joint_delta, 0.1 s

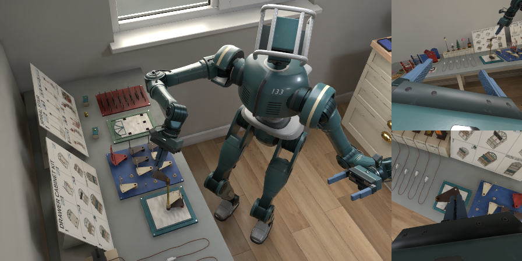R joints 85 36 -70 96 -119 89 54, 588 -161 245, 53 0 -85, 0 -100 0, 3. L joints -17 29 69 123 112 -79 115, 319 435 287, 86 -51 -7, -49 -77 -41, 110. Torso joints 371. Base. Camera 1294 454 1411, -58 -38 -73, -58 82 4

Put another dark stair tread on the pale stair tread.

R487508496539495505525502 B500500500
